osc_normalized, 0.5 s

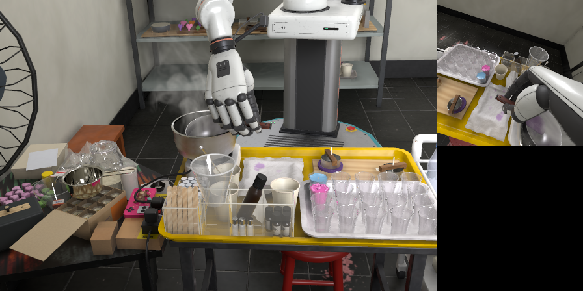R 698 -18 167, -28 29 -92, 96 12 -25, 13, tips 22 51 176, 30 85 178, 6 84 177, -18 82 173, -38 83 155. Base. Camera 1780 274 661, -84 -31 -44, -32 95 -5

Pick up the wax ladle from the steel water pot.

[0.084, -0.013, 0.074, -0.044, 0.449, -0.008, 1.00, 0.007, 0.047, -0.024, -0.001, -0.021, -0.011, -0.002, -0.007, -0.006, -0.002, -0.010, 0.003, 0.003, -0.006, 0.000, 0.000, 0.000, 0.000]
